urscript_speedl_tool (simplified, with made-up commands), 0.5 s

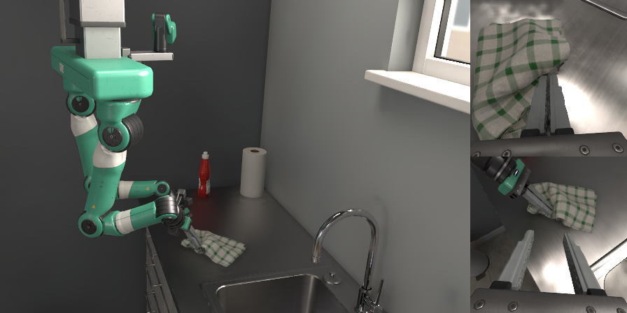R -121 772 1436, 18 68 72, 95 8 -31, 44. L -87 898 1578, 58 74 -33, -49 0 -87, 3. Base. Camera 927, 2 33 94, 100 -6 0

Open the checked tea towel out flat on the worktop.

right: speedl(in_tool([0.000, 0.000, 0.000, 0.00, 0.00, 0.00]), a=5)
right: rq_move(115)
left: speedl(in_tool([0.002, 0.025, -0.030, 0.00, 0.00, 0.00]), a=5)
left: rq_move(251)
set_base([0.000, 0.000, 0.000])
